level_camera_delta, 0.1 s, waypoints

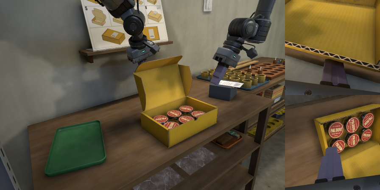R 271 222 668, -42 90 -9, -75 -40 -53, 0. L -6 184 731, 10 94 33, -86 25 -45, 0. Base. Camera 390, -2 36 93, 100 7 0

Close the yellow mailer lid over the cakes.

R493495477499500497500 L523495459501500499500 B500500500
